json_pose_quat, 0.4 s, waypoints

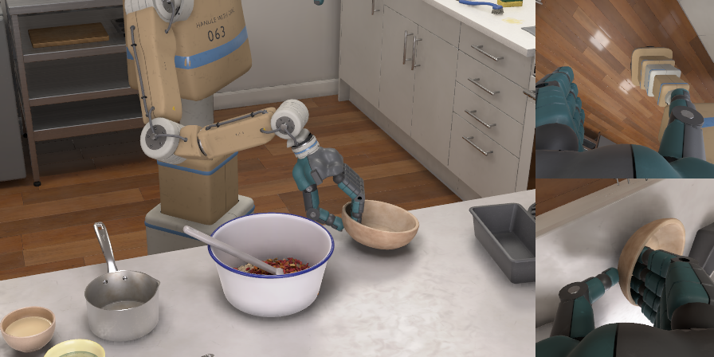R 625 -373 67, 49 9 -86, 78 39 49, 14, tips 0 -21 178, 43 19 183, 14 19 183, -14 19 183, -43 19 183. L 283 337 395, 0 0 -100, 0 -100 0, 156, tips 0 97 180, 43 -93 183, 14 -93 183, -14 -93 183, -43 -93 183. Camera 1281 -2058 1058, -41 80 -44, 89 45 -1
{"right": {"position": [0.625, -0.373, 0.067], "rotation": [0.189, 0.522, 0.812, 0.179], "gripper": 0.014, "thumb": [0.000, -0.021, 0.178], "index": [0.043, 0.019, 0.183], "middle": [0.014, 0.019, 0.183], "ring": [-0.014, 0.019, 0.183], "little": [-0.043, 0.019, 0.183]}, "left": {"position": [0.283, 0.337, 0.395], "rotation": [0.002, -1.000, 0.000, 0.001], "gripper": 0.156, "thumb": [0.000, 0.097, 0.180], "index": [0.043, -0.093, 0.183], "middle": [0.014, -0.093, 0.183], "ring": [-0.014, -0.093, 0.183], "little": [-0.043, -0.093, 0.183]}}

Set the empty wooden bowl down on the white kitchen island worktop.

{"right": {"position": [0.624, -0.370, 0.041], "rotation": [0.181, 0.529, 0.805, 0.196], "gripper": 0.001, "thumb": [0.000, -0.004, 0.172], "index": [0.043, 0.012, 0.181], "middle": [0.014, 0.012, 0.181], "ring": [-0.014, 0.012, 0.181], "little": [-0.043, 0.011, 0.180]}, "left": {"position": [0.282, 0.337, 0.396], "rotation": [0.003, -1.000, 0.000, 0.001]}}
